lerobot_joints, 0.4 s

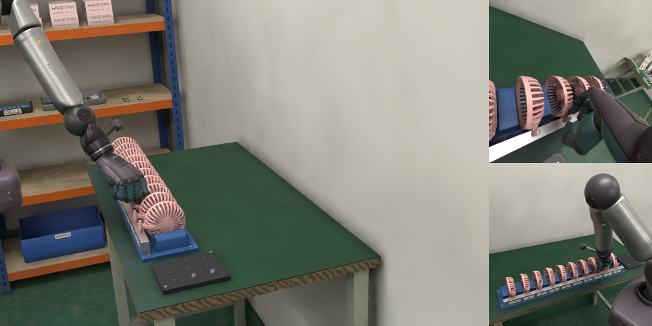R joints -38 43 -49 136 1 -3 68, 381 -118 843, 0 5 -100, 41 -91 -4, 8, tips 17 30 106, 18 63 108, 7 43 71, -10 40 63, -21 38 58. Torso joints 676. Base. Camera -249 -1376 1408, 58 74 -32, 77 -63 -5
{"j1.pos": -38.1, "j2.pos": 43.2, "j3.pos": -49.2, "j4.pos": 135.6, "j5.pos": 0.9, "j6.pos": -2.5, "j7.pos": 67.8, "grip.pos": 8, "thumb_x.pos": 17.2, "thumb_y.pos": 30.4, "thumb_z.pos": 106.4, "index_x.pos": 17.7, "index_y.pos": 63.2, "index_z.pos": 107.6, "middle_x.pos": 6.6, "middle_y.pos": 43.1, "middle_z.pos": 71.4, "ring_x.pos": -9.5, "ring_y.pos": 40.3, "ring_z.pos": 62.7, "little_x.pos": -21.0, "little_y.pos": 37.7, "little_z.pos": 58.0, "t1.pos": 676.4, "forward.pos": 0.0, "left.pos": 0.0, "turn_left.pos": 0.0}

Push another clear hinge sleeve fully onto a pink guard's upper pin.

{"j1.pos": -39.4, "j2.pos": 41.2, "j3.pos": -51.1, "j4.pos": 136.2, "j5.pos": 0.3, "j6.pos": -1.2, "j7.pos": 67.0, "grip.pos": 6, "thumb_x.pos": 17.3, "thumb_y.pos": 32.0, "thumb_z.pos": 106.6, "index_x.pos": 17.6, "index_y.pos": 62.1, "index_z.pos": 107.7, "middle_x.pos": 6.6, "middle_y.pos": 43.1, "middle_z.pos": 74.6, "ring_x.pos": -9.5, "ring_y.pos": 40.2, "ring_z.pos": 65.8, "little_x.pos": -21.2, "little_y.pos": 39.3, "little_z.pos": 59.9, "t1.pos": 676.5, "forward.pos": 0.0, "left.pos": 0.0, "turn_left.pos": 0.0}
